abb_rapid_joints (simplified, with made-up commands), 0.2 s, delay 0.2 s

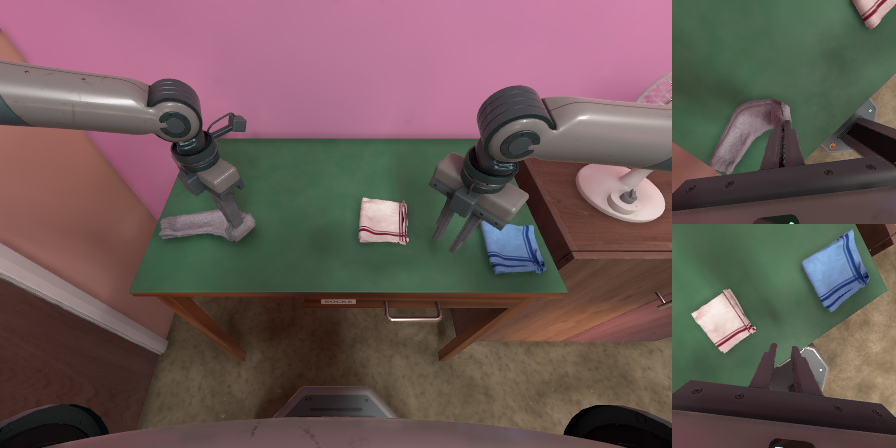R joints 83 50 -87 134 85 -91 129, 440 -213 219, 0 0 -100, -71 -70 0, 27. L joints 102 46 -116 119 91 -67 33, 511 218 186, -3 -7 -100, -62 -78 8, 3. Torso joints 689. Base. Head 0 54. Camera 128 1 709, 58 0 -82, 0 -100 0
T_ROB_R: MoveAbsJ [82.6,49.8,-86.6,134.1,84.8,-91.4,129.4], v10, fine, tool0;
T_ROB_R: g_MoveTo 26.7;
T_ROB_L: MoveAbsJ [101.6,46.0,-116.3,119.5,91.2,-67.0,32.8], v10, fine, tool0;
T_ROB_L: g_MoveTo 3.3;
Set_torso [689.1];
Set_base [0.0,0.0,0.0];
Set_head [0.1,54.4];

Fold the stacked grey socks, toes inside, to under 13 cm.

T_ROB_L: MoveAbsJ [101.7,47.1,-116.2,117.8,93.2,-66.9,30.9], v40, fine, tool0;
T_ROB_L: g_MoveTo 0.0;
Set_base [0.0,-0.1,0.0];
